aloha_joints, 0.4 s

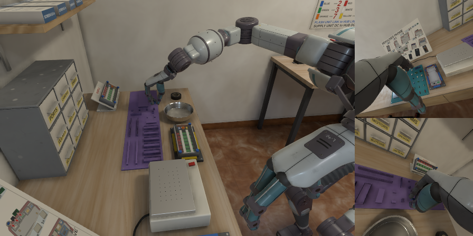R joints 144 82 -117 105 54 -63 69, 727 -600 69, 2 -2 -100, 82 -57 3, 2, tips 22 45 153, 34 68 155, 9 68 155. L joints 117 55 -59 127 66 -98 63, 665 189 271, 0 0 -100, -100 0 0, 119, tips 22 14 152, 30 -130 154, 6 -130 154. Torso joints 295. Base. Camera 925 360 621, -26 -79 -56, -95 31 0
[2.047, 0.961, -1.023, 2.210, 1.153, -1.710, 1.098, 1.00, 0.022, 0.014, 0.152, 0.030, -0.130, 0.154, 0.006, -0.130, 0.154, 2.510, 1.424, -2.042, 1.828, 0.941, -1.095, 1.201, 0.02, 0.022, 0.045, 0.153, 0.034, 0.068, 0.155, 0.009, 0.068, 0.155, 0.295, 0.000, 0.000, 0.000]

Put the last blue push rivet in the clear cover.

[2.056, 0.962, -1.026, 2.210, 1.158, -1.711, 1.099, 1.00, 0.022, 0.014, 0.152, 0.030, -0.130, 0.154, 0.006, -0.130, 0.154, 2.575, 1.388, -2.052, 1.795, 1.339, -1.051, 0.619, 0.00, 0.021, 0.050, 0.152, 0.033, 0.067, 0.155, 0.009, 0.065, 0.154, 0.292, 0.000, 0.000, 0.000]
